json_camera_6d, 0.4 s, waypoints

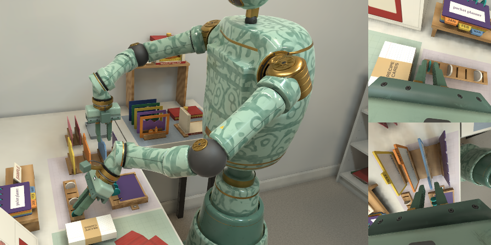R -284 52 1244, -7 90 44, 91 -12 39, 24. L -309 251 1030, -65 76 9, -40 -43 81, 16. Base. Camera 1546, 8 -89 -44
{"right": {"position": [-0.284, 0.052, 1.244], "rotation": [-0.401, -0.430, 0.809, 0.913, -0.117, 0.390], "gripper": 0.024}, "left": {"position": [-0.309, 0.251, 1.030], "rotation": [-0.650, -0.486, -0.584, -0.400, -0.435, 0.807], "gripper": 0.016}, "base": [0.000, 0.000, 0.000]}

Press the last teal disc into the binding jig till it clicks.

{"right": {"position": [-0.283, 0.053, 1.245], "rotation": [-0.401, -0.430, 0.809, 0.913, -0.117, 0.390], "gripper": 0.024}, "left": {"position": [-0.309, 0.257, 1.033], "rotation": [-0.650, -0.487, -0.584, -0.399, -0.435, 0.807], "gripper": 0.016}, "base": [0.000, 0.000, 0.000]}
